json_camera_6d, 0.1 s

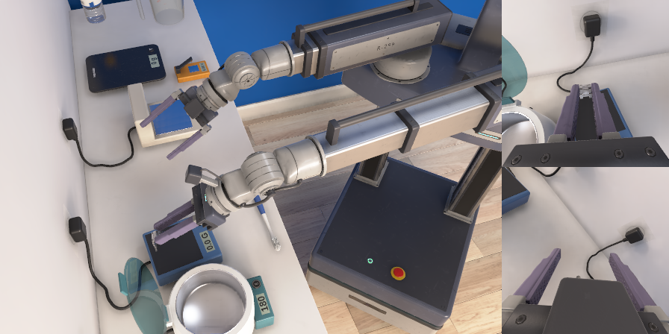R -203 -63 1007, -78 59 24, -62 -78 -11, 80. L -171 124 868, -80 48 36, -18 -77 61, 19. Camera 1681, -1 -62 -78
{"right": {"position": [-0.203, -0.063, 1.007], "rotation": [-0.117, 0.234, -0.965, -0.620, -0.776, -0.113], "gripper": 0.080}, "left": {"position": [-0.171, 0.124, 0.868], "rotation": [-0.570, -0.428, -0.701, -0.179, -0.768, 0.614], "gripper": 0.019}}

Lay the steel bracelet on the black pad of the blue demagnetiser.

{"right": {"position": [-0.203, -0.063, 1.007], "rotation": [-0.116, 0.233, -0.965, -0.620, -0.777, -0.113], "gripper": 0.080}, "left": {"position": [-0.178, 0.126, 0.886], "rotation": [-0.629, -0.402, -0.666, -0.153, -0.775, 0.613], "gripper": 0.000}}
